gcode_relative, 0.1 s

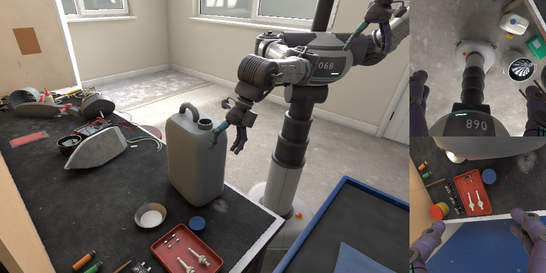R 462 -364 240, 22 -35 -91, -45 79 -41, 59, tips 0 -36 96, 8 34 97, -8 35 97. L 276 -3 422, 0 0 -100, 0 -100 0, 83, tips 0 50 96, 8 -49 97, -8 -49 97. Camera 891 -415 528, -85 2 -52, 1 100 2

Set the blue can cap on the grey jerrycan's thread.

T1 G91 G1 X3.0 Y-3.8 Z2.5 A-3.0 B3.7 C8.8 S60.9
